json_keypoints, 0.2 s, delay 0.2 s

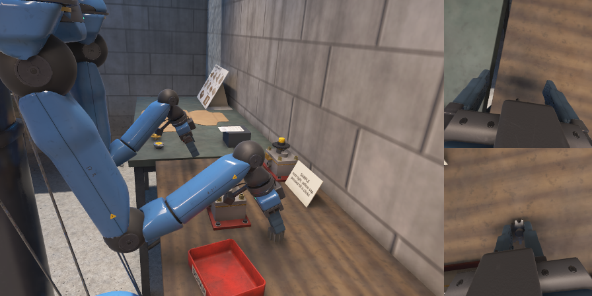R 572 -146 41, 42 0 -91, 1 -100 0, 23. L 412 350 80, 43 16 -89, 4 -99 -16, 94. Base. Camera 257 -781 517, 22 91 -36, 97 -22 4
{"right": {"points": [520.7, -147.1, 150.1, 571.6, -125.2, 41.5, 571.9, -167.8, 41.4]}, "left": {"points": [360.7, 331.3, 186.9, 414.0, 294.1, 71.0, 409.7, 406.6, 89.0]}, "base": [0.0, 0.0, 0.000]}

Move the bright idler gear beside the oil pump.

{"right": {"points": [520.9, -147.9, 150.4, 571.5, -123.4, 41.6, 571.7, -171.6, 41.6]}, "left": {"points": [360.9, 331.3, 188.8, 414.1, 294.2, 72.9, 409.8, 406.7, 90.9]}, "base": [0.0, -0.1, 0.000]}
